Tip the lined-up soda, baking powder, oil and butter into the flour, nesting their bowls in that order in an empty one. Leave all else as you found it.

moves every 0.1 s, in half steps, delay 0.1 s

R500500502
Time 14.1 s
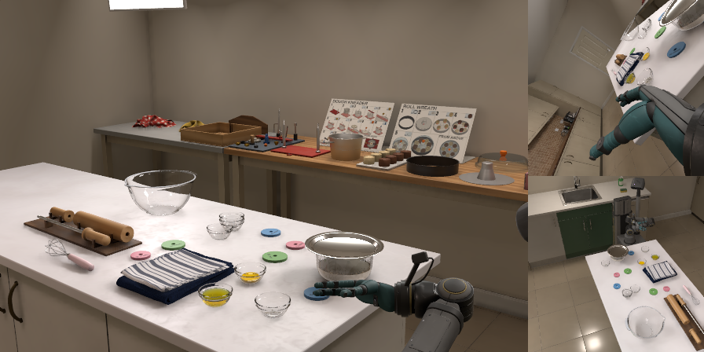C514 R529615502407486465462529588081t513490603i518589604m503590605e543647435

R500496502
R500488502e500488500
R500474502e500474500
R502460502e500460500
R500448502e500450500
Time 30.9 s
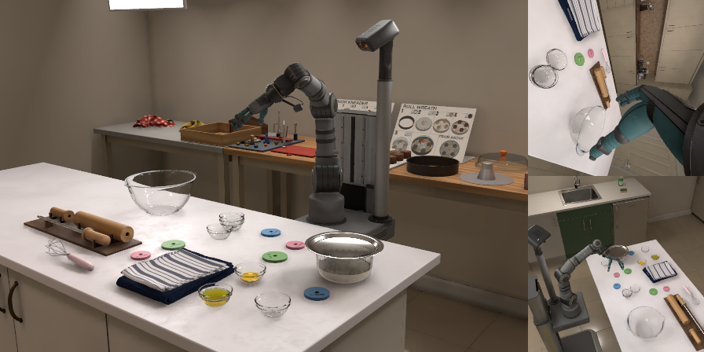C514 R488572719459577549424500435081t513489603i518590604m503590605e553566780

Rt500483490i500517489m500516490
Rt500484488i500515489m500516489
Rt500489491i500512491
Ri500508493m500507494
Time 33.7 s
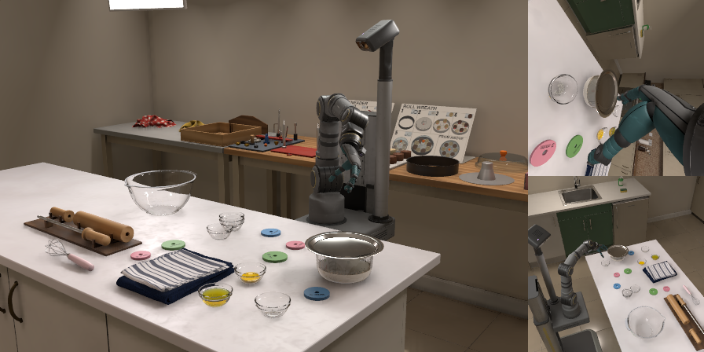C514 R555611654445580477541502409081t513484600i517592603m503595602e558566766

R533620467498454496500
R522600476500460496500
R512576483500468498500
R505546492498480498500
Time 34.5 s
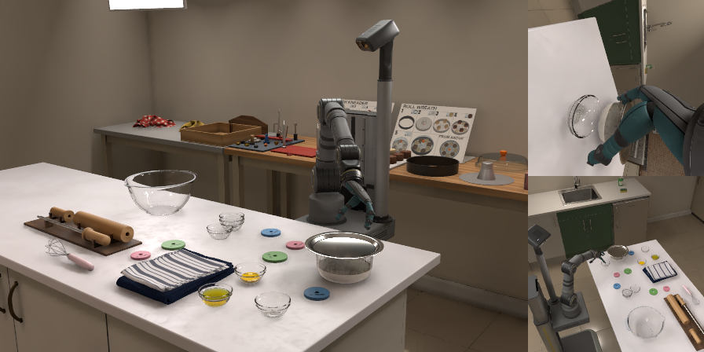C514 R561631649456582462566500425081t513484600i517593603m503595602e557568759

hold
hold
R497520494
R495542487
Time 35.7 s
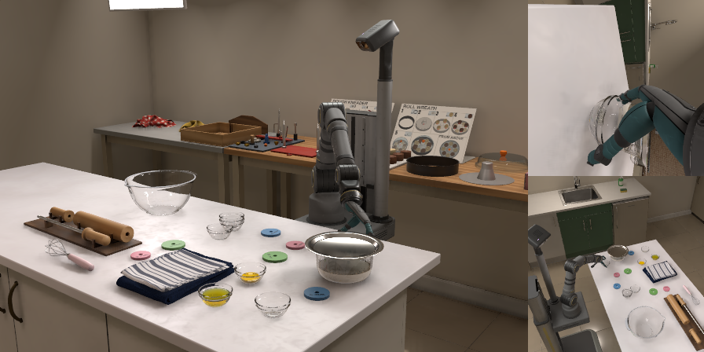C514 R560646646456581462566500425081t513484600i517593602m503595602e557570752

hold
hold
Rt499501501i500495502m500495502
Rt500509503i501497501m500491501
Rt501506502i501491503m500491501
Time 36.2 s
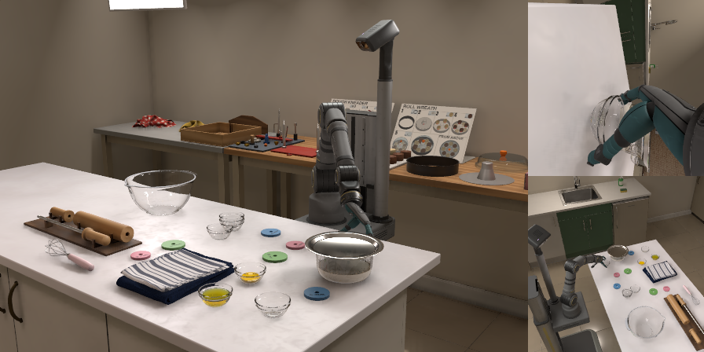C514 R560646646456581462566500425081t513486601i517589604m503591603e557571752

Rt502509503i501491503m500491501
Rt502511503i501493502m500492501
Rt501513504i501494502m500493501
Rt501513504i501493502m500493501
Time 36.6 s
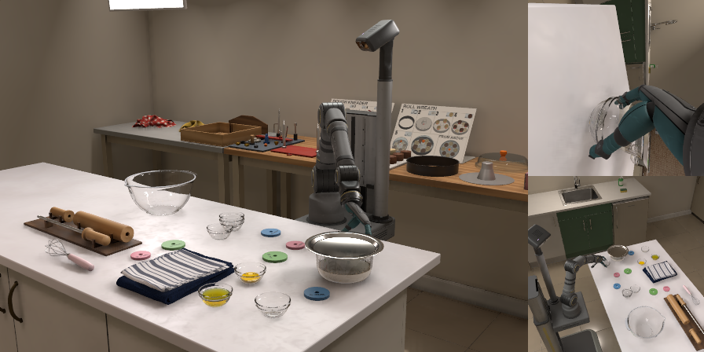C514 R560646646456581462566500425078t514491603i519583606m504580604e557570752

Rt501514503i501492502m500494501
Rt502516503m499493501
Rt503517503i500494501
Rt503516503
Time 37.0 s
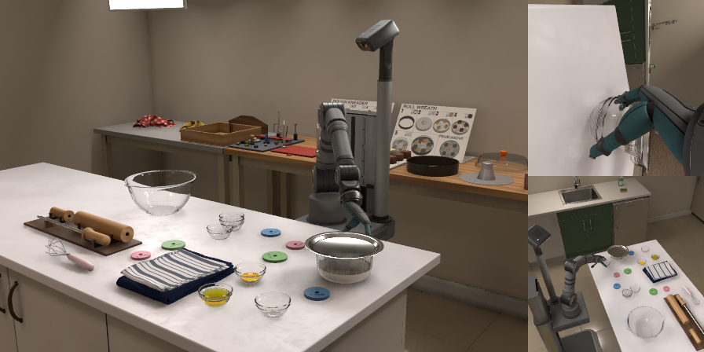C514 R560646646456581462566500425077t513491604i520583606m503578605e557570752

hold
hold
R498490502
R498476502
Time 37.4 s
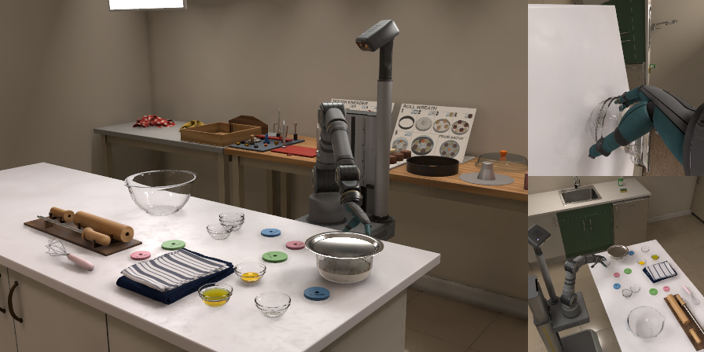C514 R560646646456582462566500425077t514490603i520583606m503577606e557570752

R498454500
R498438500
R498434500
R498442502
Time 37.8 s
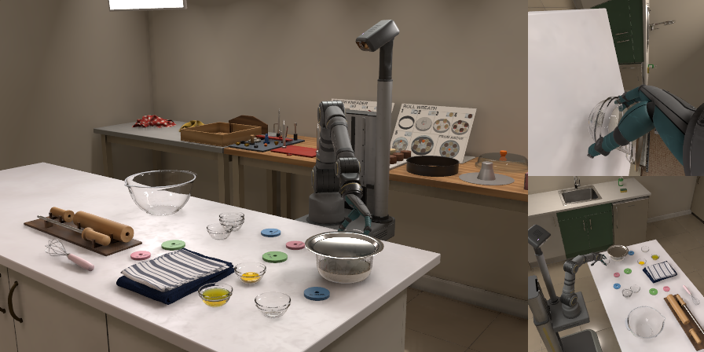C514 R560638646456581462566500425077t516490603i520583606m503577606e557569755

R498460500
hold
R498490500
hold
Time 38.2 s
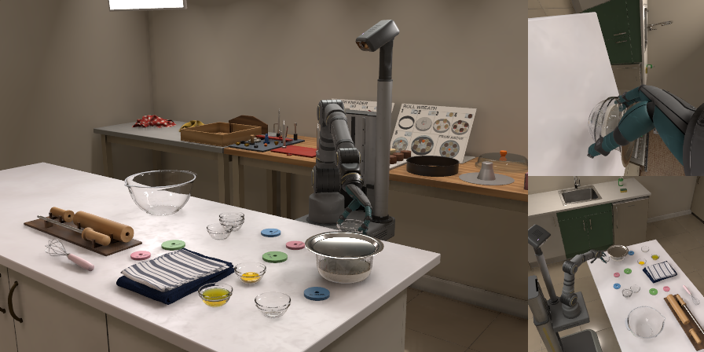C514 R560633646456582462566500425077t516490603i520583606m503577606e557569757

hold
hold
R487488509500506500500
R474474518500514500500
R455458532500522500500
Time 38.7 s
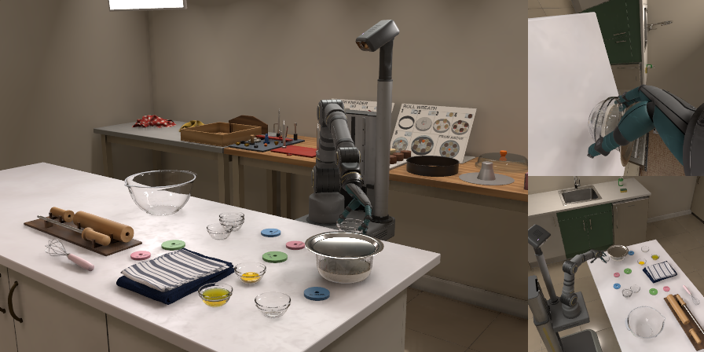C514 R559632647456581463565500424077t516490603i520583606m503577606e557568758

R440450545500530500500
R427452553500534500500
R418456559500536500500
R414462560500538500500
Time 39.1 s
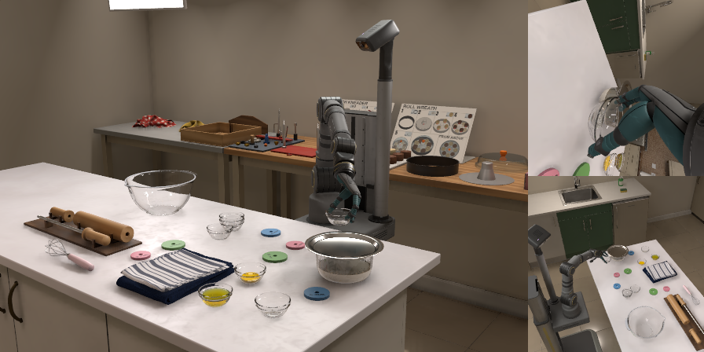C514 R550624654450581470551500414077t516490603i520583606m503577606e556566767

R414466560500538500500
R412472562500538500500
R410474562502538498500
R408474560503540494500e488500537
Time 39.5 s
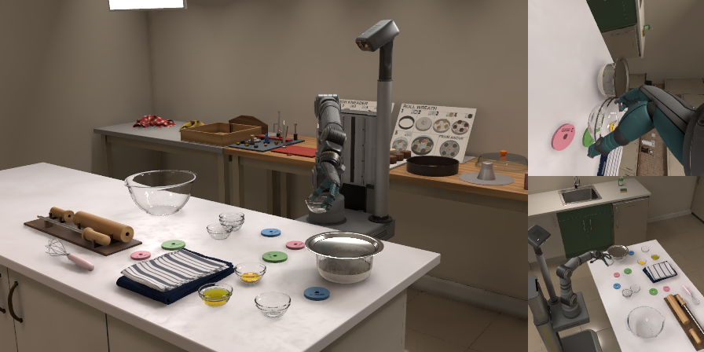C514 R535619665445582481532500405077t516490603i520583606m503577606e555565776

R408474558503542490500
R406476557503544484500
R404476557502546482500
R402478557502546480500
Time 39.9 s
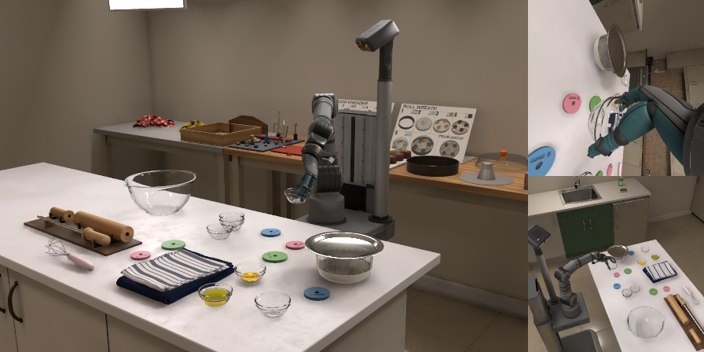C514 R520615675448585496508500400077t516490603i520583606m503577606e553566780

R402478557500546480500
R400480559498546480500
R398480559496546480500
R396482561496546480500
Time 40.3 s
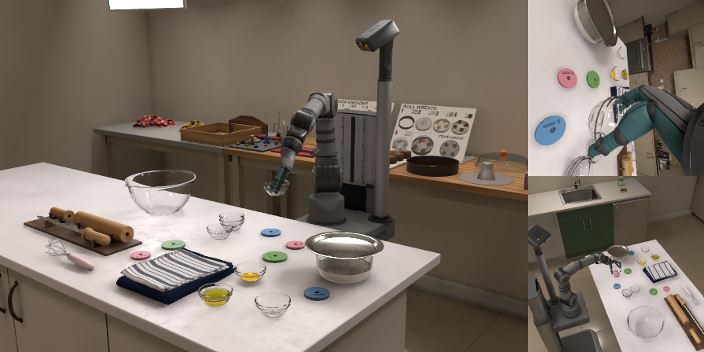C514 R504612685459591508482500402077t516490603i520583606m503577606e553566781

R396484561494546481500
R394486562494546481500
R394486562492546481500
R392484564490546483500
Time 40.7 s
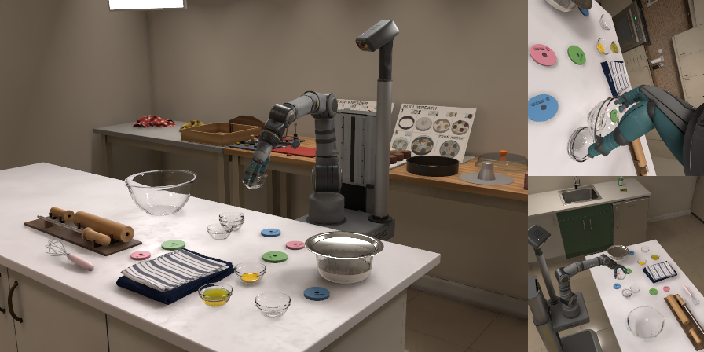C514 R488609696473595513456500410077t516490603i520583606m503577606e552566779

R392486564490546483500
R389486566487546485500
R389488568487546485500
R389490568485546487500
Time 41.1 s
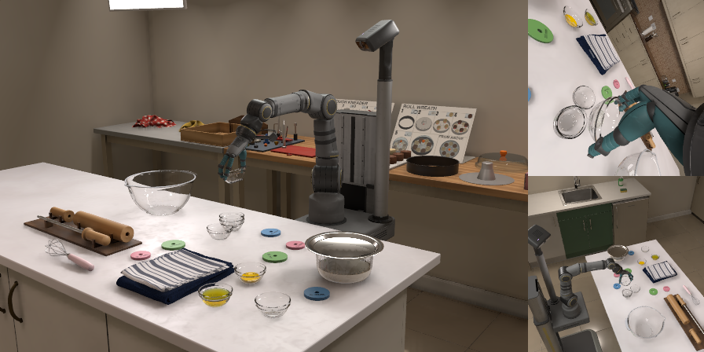C514 R470607706486598513434500425077t516490603i520583606m503577606e550566773

R389490570485546489500
R387490572483546490500
R387490574483546490500
R386490576483546490500
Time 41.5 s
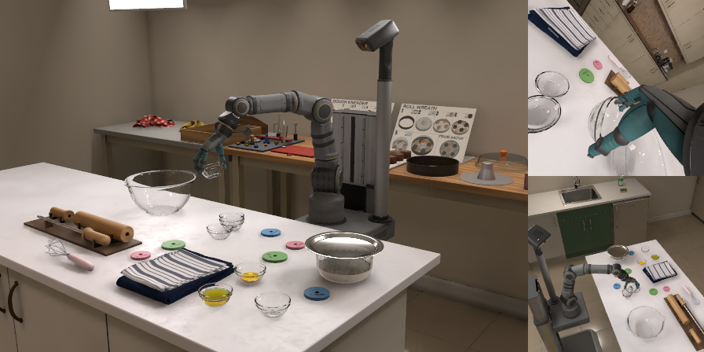C514 R452606718496600506417500445077t516490603i520583606m503577606e543568764

R388492576483546492500
R388494578480546494500
R390494578480546494500
R392502578478544496500
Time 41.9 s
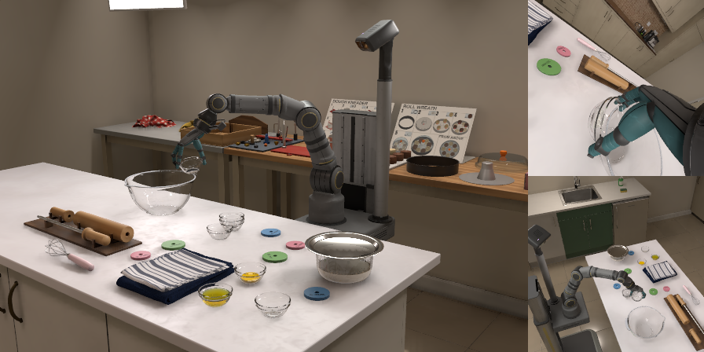C514 R434604730502600496405500469077t516490603i520583606m503577606e530574758

R401510575476544496500
R418516565470540497500e435538508
R439518553464536499500
R462520539460528500500
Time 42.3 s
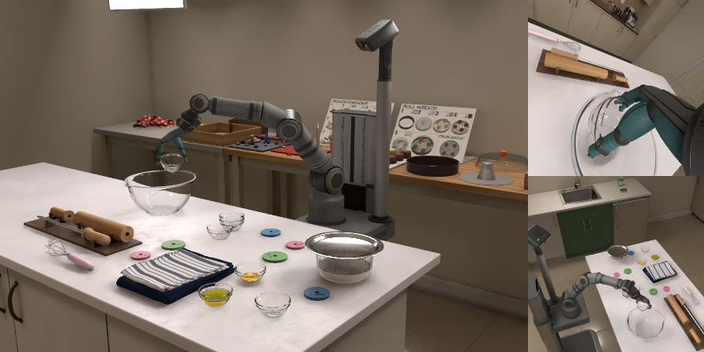C514 R418606742502598481400501493077t516490603i520583606m503577606e518581759

R479522528458524502500
R492524523455522504500
R496526520453522504500
R500520520453520504500
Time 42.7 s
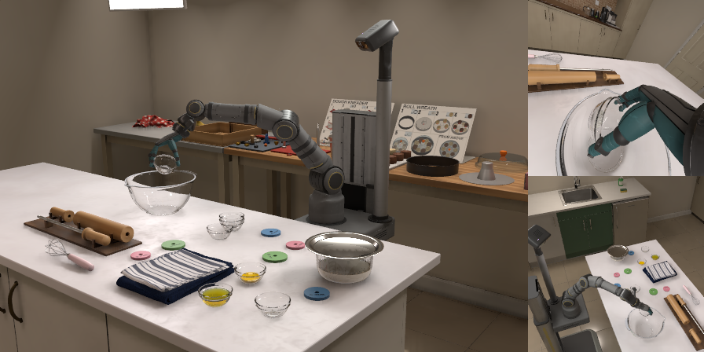C514 R414610746497590457400500507077t516490603i520583606m503577606e520578762

R500512518453520506500
R502504520455520508500
R502500518455520508500
R504498520455520510500
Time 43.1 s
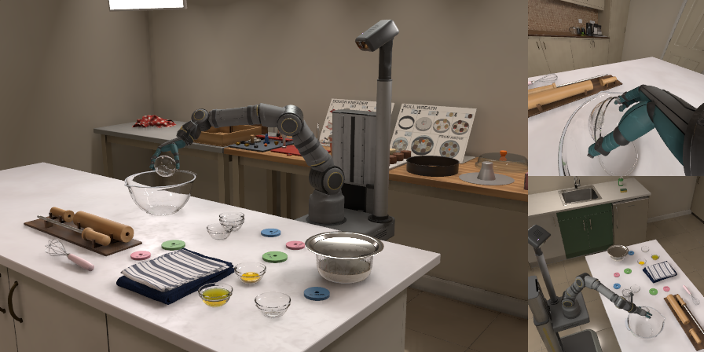C514 R414611748487575436402500519077t516490603i520583606m502577606e524575766

R504498520455520510500
R506500521457520512500
R506502519457520514500
R508504517457520514500
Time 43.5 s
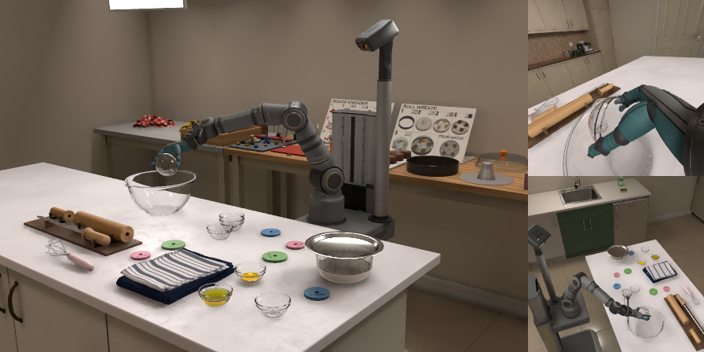C514 R414610751475556421405500530077t516490603i520583606m502577606e528572770

R508504517456520516500
R511500515458520516500
R511494515458520518500
R509492515458516520500
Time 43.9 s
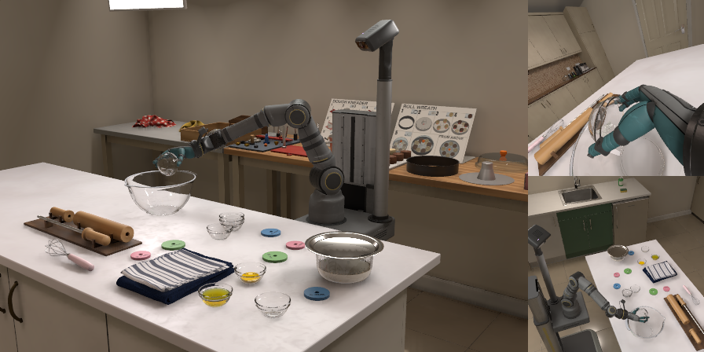C514 R416610753462532413409500541077t516490603i520583606m502577606e531571772

R509490515458510520500
R507486515458506520500
R507480515458504520500
R505478513460502520500
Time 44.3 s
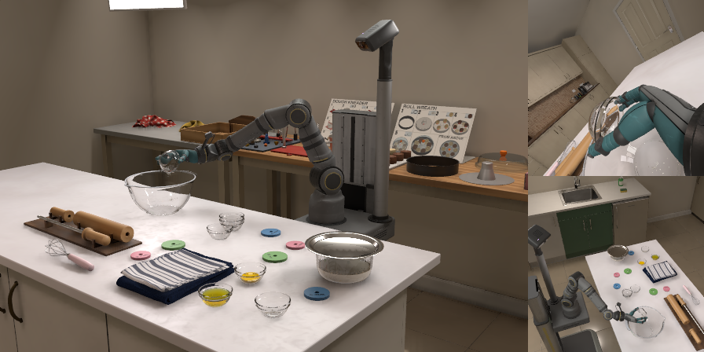C514 R417607756454506411411500546077t516490603i520583606m502577606e530571772

R505480513464500521500
R503486508475500514500
hold
hold
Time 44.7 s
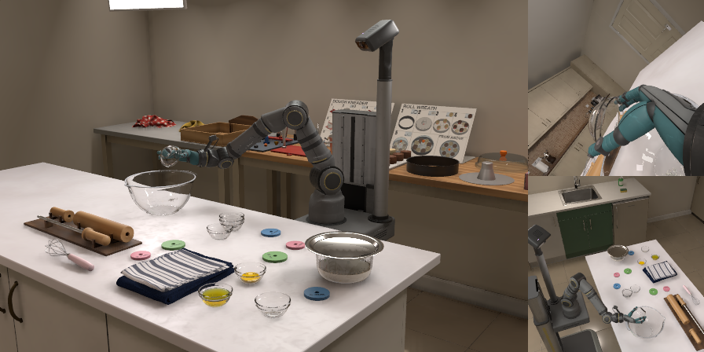C514 R418604758454485413412500547077t516490603i520583606m502577606e527572772

hold
hold
hold
hold
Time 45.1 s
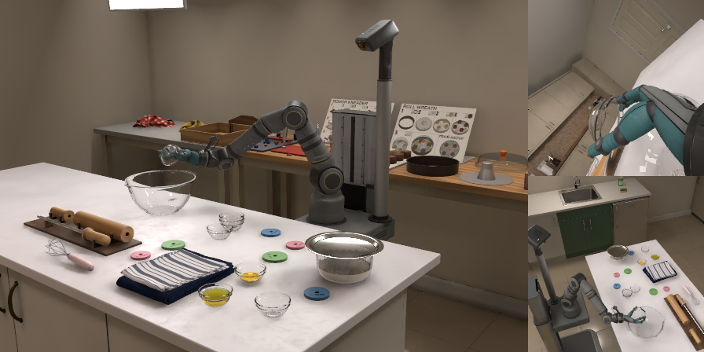C514 R418603758454483413411500547077t516490603i520583606m502577606e527572772

R500500498
hold
hold
R500500498504500498500
R498504496511500495500
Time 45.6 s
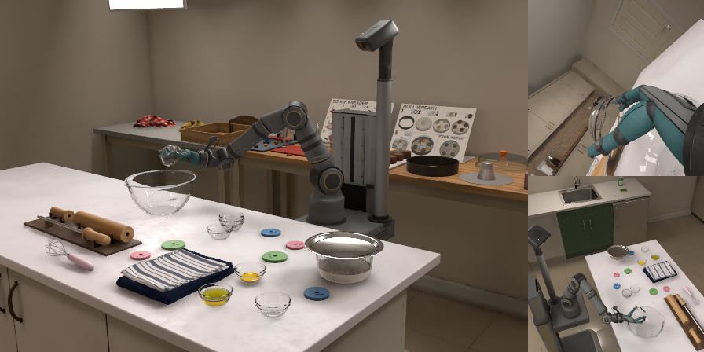C514 R418604758454484413411500547077t516490603i520583606m502577606e527572772

R497510494521500490500
R495516489530500485500
R493518487536500481500
R493518485540498480500
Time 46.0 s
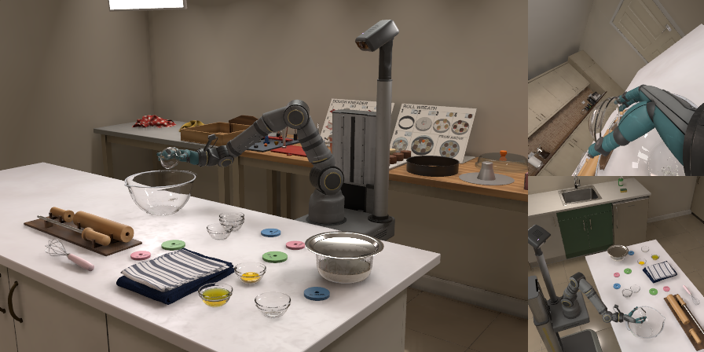C514 R417606756454500411411500546077t516490603i520583606m502577606e529571772

R491514485542496480500
R489510485542492480500
R489506487542486480500
R489504487544484480500
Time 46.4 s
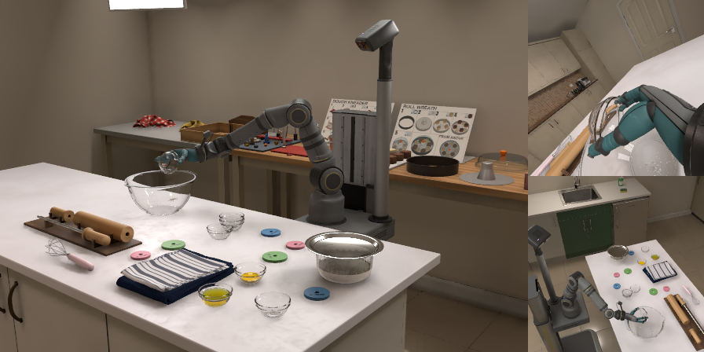C514 R416609753459526413409500542077t516490603i520583606m502577606e531571772

R489502487544482482500
R489498485544482484500
R492498483544480484500
R494498481545480486500
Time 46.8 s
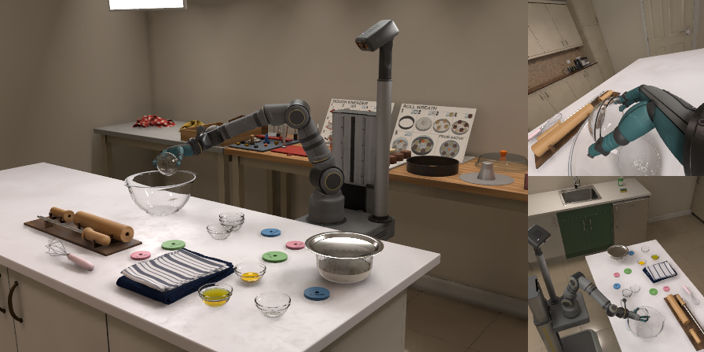C514 R415610751472551418405500532077t516490603i520583606m502577606e529572771

R494498481545480486500
R494500481545480488500
R496500480545480488500
R498500480547480490500
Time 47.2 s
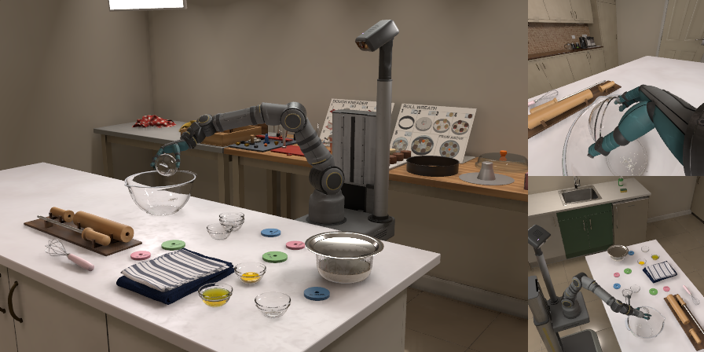C514 R414611749486572432402500521077t516490603i520583606m502577606e525574768

R498500480547480492500
R500500480547482494500
R500500480547480496500
R502498480547480496500
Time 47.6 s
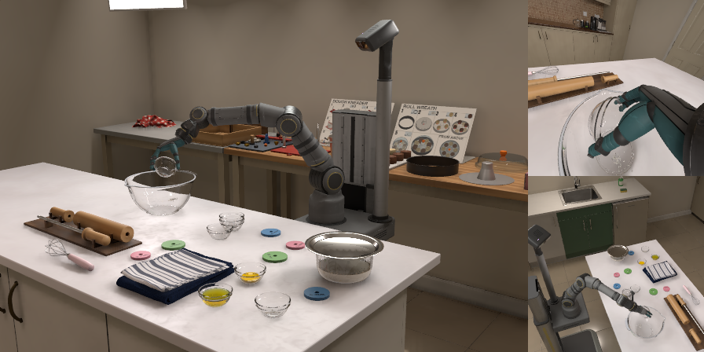C514 R414611746495588453400500509077t516490603i520583606m502577606e521577763

R502498482546480498500e483522468
R504496482546480498500
R506490482546480500500
R505484484546480502500
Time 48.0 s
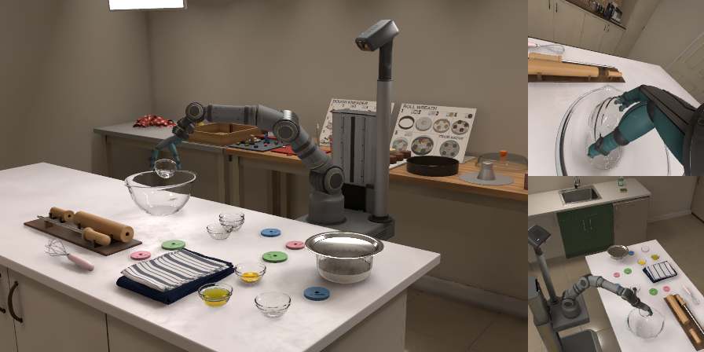C514 R415611744501597478400500498077t516490603i520583606m502577606e518581759

R505480484546480504500
R509482487546480504500
R519484488546482506500
R535490489548484506500
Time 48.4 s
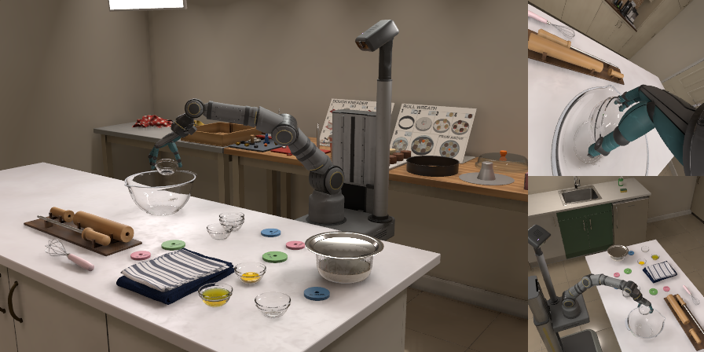C514 R417609743499600504401500486077t516490603i520583606m502577606e518582755

R555494489547488508500
R575500491549490509500
R591508492549492509500
R601516495549492509500
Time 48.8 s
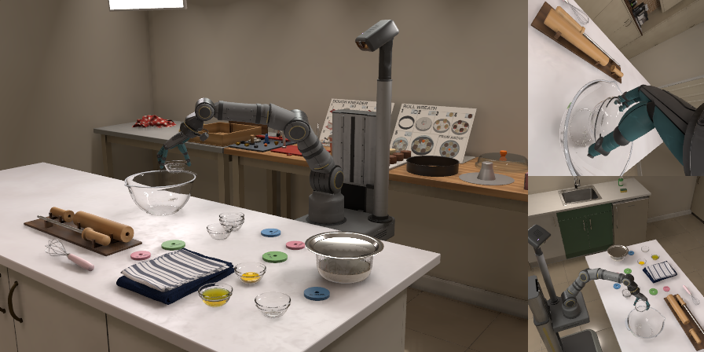C514 R427608742493595531402499480077t516490603i520583606m502577606e532576750

R603522496549494511500
R601526497545494510500e604474506
R584522500533498507500
R566516500518502502500
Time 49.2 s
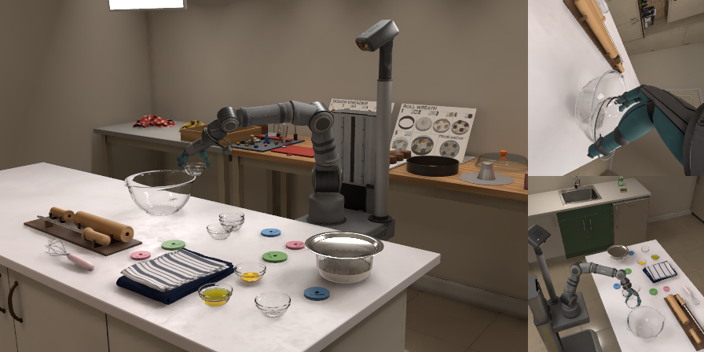C514 R444611742486583554403499476077t516490603i520583606m503577606e549571751

R540510502
R518506502502504498500
R506502501
hold
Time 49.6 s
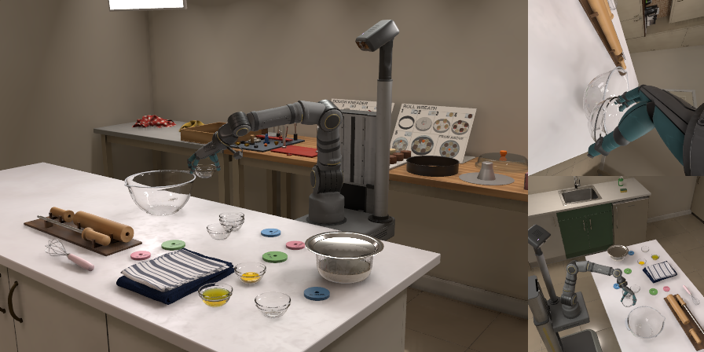C514 R449613742487582556403500478077t516490603i520583606m503577606e553570752

hold
hold
B502502500
B507509500
B514520500
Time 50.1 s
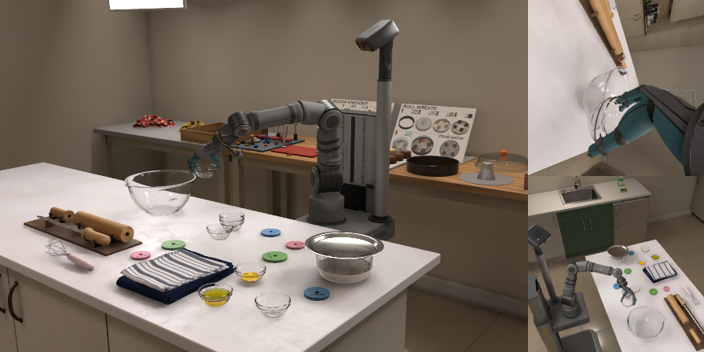C514 R449613742487582556402500478077t516490603i520583606m503577606e553571750

B522530500
B528539500
B533545500
B536549500
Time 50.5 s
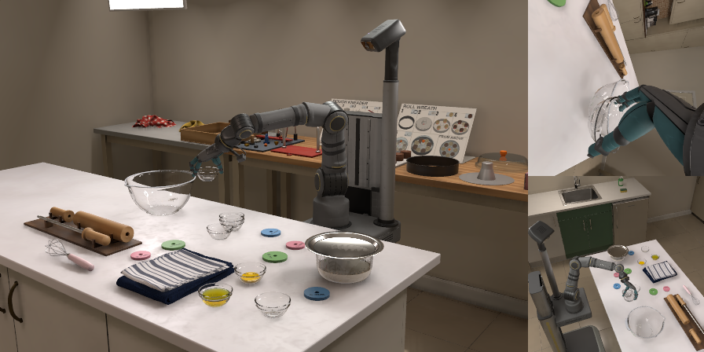C514 R453613725487582556402500478077t516490603i520583606m503577606e558571731

B538551500
B537550500
B535547500
B531543500
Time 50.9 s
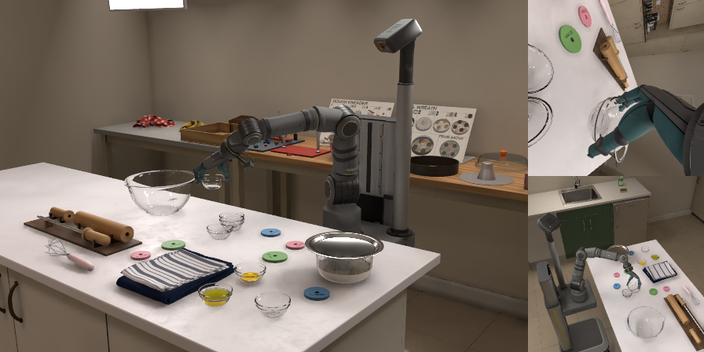C514 R460613698487581557402500478077t516490603i520583606m503577606e564571705

B526536500
B520527500
B512516499
hold
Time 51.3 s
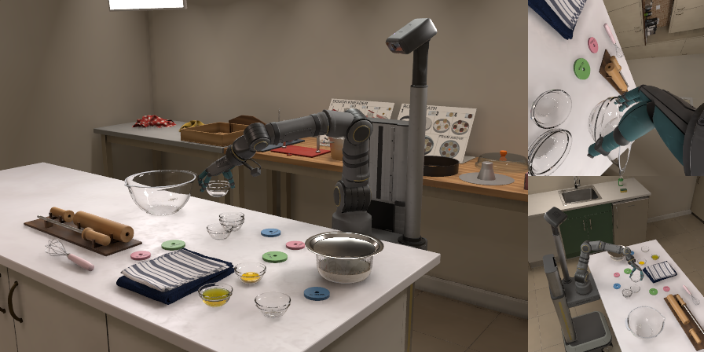C514 R464613681487581557402500478077t516490603i520583606m503577606e568571690

hold
hold
hold
hold
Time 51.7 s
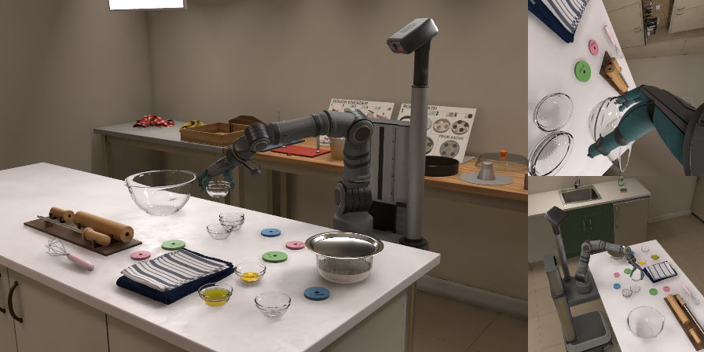C514 R464613681487582556402500478077t516490603i520583606m503577606e568571690

hold
R500528502
R500558504
R500592504
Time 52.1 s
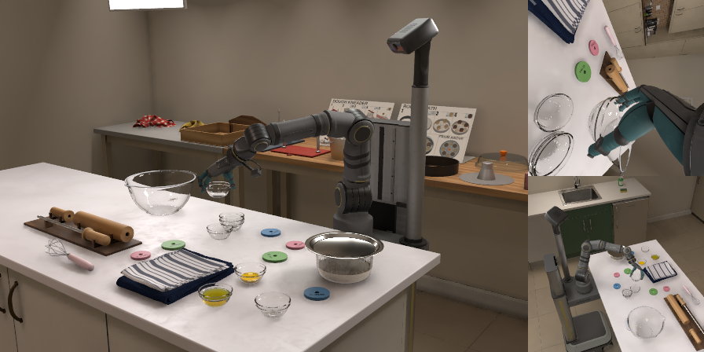C514 R464615681487582556402500478077t516490603i520583606m503577606e568571689

R497610506
R500616504
R500608504
R500584502
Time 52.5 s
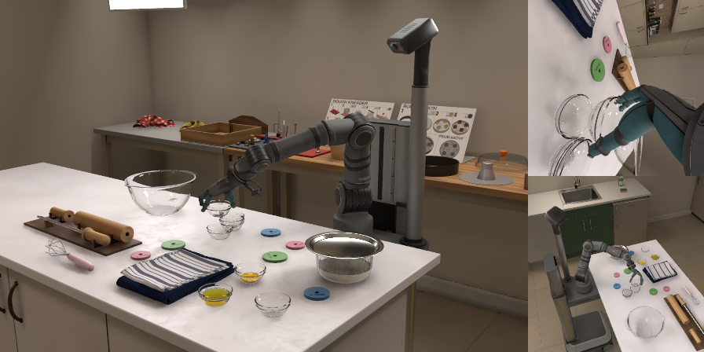C514 R464632682487581557402500478077t516490603i520583606m503577606e568574683

R500558502
R500532500
hold
hold
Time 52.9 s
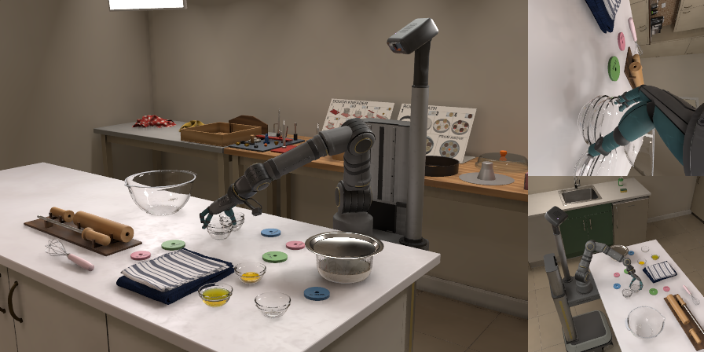C514 R464642682487581557402500478077t516490603i520583606m503577606e567576680

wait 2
R498500500t500508502i500497501m500497500
R498502500t500499500i500501500m500499500
Rm500501500
Rt500499500i500502500m500502500
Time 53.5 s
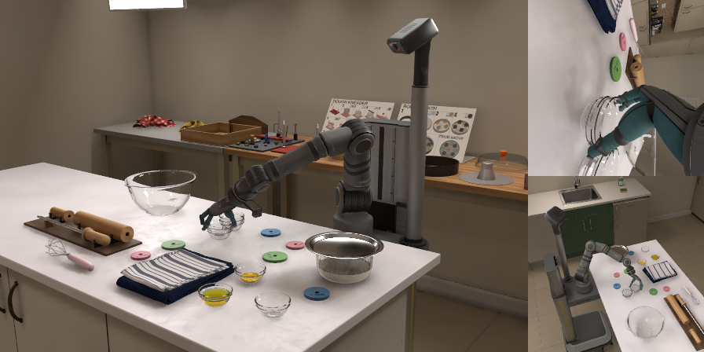C514 R464643682487582556402500478081t516487603i520584606m503578606e567576680

Rt499500500i500502499m500503500
R498494502t500499500i500503499m500503500
R498478502t499495497i499510495m500512499
R500460496t498494496i499511495m501515497
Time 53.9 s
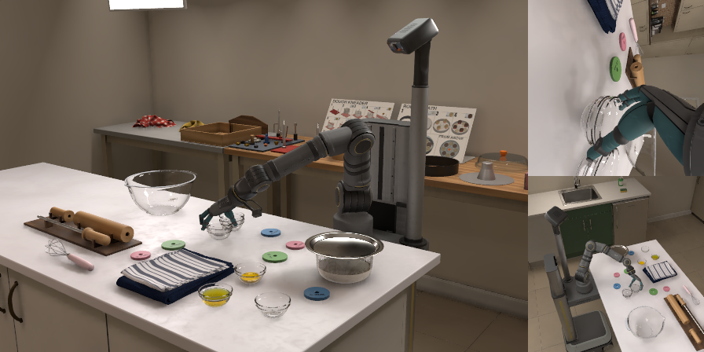C514 R464642682487582557402500478081t515486602i520588604m502583606e567576680

R511452471500490502500t498497498i499508496
R520454442502480502500t498500500i499503499
R530466414502468504500i499499500
R536478399504460504500
